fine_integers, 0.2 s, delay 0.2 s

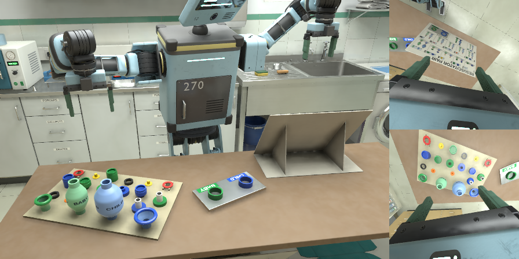R 386 -481 362, 0 1 -100, 0 100 1, 110. L 339 391 464, 0 0 -100, 0 100 0, 110. Base. Camera 1298 -424 700, -86 27 -43, 30 95 -1
38612,-48061,36172,-23,-31395,-85,11000,33858,39072,46441,3,-31394,-16,11000,0,0,0

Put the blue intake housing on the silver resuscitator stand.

38621,-48360,35646,-41,-31402,-32,11000,33862,39095,46441,2,-31392,-20,11000,-9,-16,-1
